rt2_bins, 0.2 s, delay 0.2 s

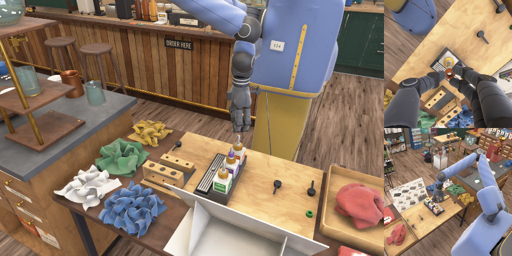R 634 -76 223, 2 2 -100, 77 64 3, 10, tips 0 -17 176, 15 18 178, -15 14 178. Base. Camera 1486 165 803, -74 -38 -56, -45 89 -1

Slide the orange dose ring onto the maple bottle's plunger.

0 128 128 128 128 128 128 254 128 128 128 128 128 128 128 128 128 128 128 128
